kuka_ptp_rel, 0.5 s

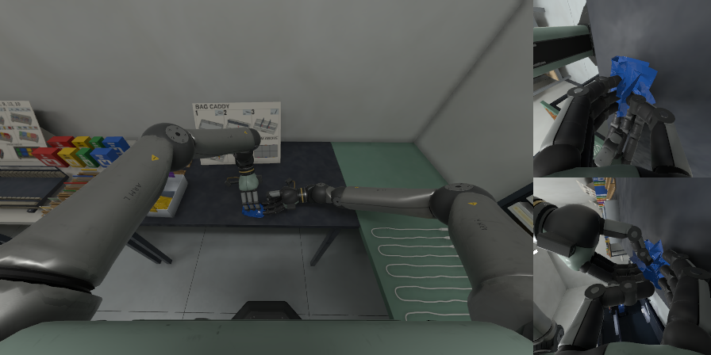R joints 67 37 -113 83 12 38 -118, 534 20 833, 1 98 -21, 0 -21 -98, 19, tips 0 27 111, 23 65 148, 0 64 147, -23 64 147. L joints 89 -2 -132 48 -68 55 -42, 530 53 791, -48 -15 -86, 87 -8 -48, 0, tips 0 10 145, 23 -10 147, 0 -8 146, -23 -10 147. Torso joints 706. Base. Head 0 49. Camera 134 -1 1430, 66 0 -75, 0 -100 0

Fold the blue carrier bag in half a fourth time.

R: PTP_REL {A1 0.37, A2 0.31, A3 0.01, A4 0.58, A5 -0.16, A6 -0.19, A7 0.11}
R: GRIP(20.6)
R: SET_index({index_x 0.0, index_y 1.4, index_z -1.8})
L: PTP_REL {A1 2.23, A2 10.68, A3 12.50, A4 17.88, A5 0.15, A6 -18.14, A7 7.61}
SET_torso({t1 -3.4})
